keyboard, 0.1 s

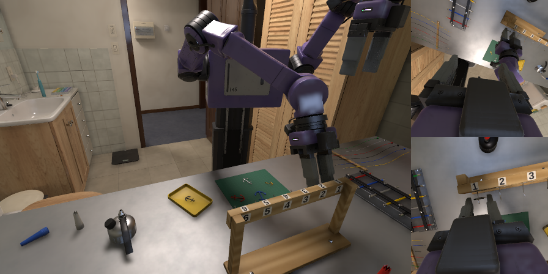R 263 290 374, 16 88 -45, -94 0 -35, 33. L 346 53 480, 0 100 0, -85 0 -53, 94. Camera 406, 0 43 90, 100 -1 0

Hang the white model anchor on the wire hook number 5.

R> d1 f1
